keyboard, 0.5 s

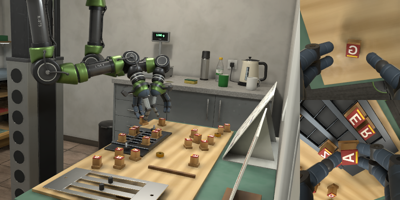R -13 333 1325, 13 99 8, -53 1 85, 19, tips 0 -19 145, 12 18 147, -12 16 147. L 78 361 1540, 25 97 -3, -65 14 -75, 48, tips 0 33 145, 12 -32 147, -12 -32 146. Base. Camera 442, 1 19 98, 100 -5 0

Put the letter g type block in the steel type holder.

R> a8 f6 w35 k3 q22 j5 x14
